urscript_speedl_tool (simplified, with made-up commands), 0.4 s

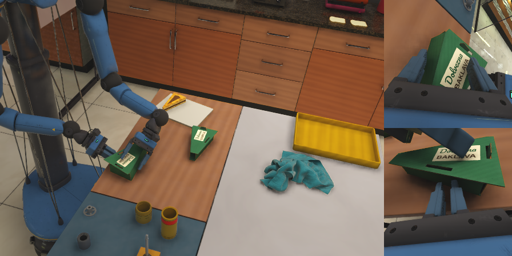R -252 1114 1201, 85 50 -18, -21 0 -98, 15. L -179 1088 1155, -48 58 -66, -83 -54 13, 76. Base. Camera 1140, 4 61 79, 100 -7 0

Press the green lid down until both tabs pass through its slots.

right: speedl(in_tool([-0.004, -0.003, -0.006, 0.00, 0.00, 0.00]), a=5)
right: rq_move(214)
left: speedl(in_tool([-0.004, -0.004, 0.004, 0.02, 0.00, 0.02]), a=5)
left: rq_move(49)
set_base([0.000, 0.000, 0.000])
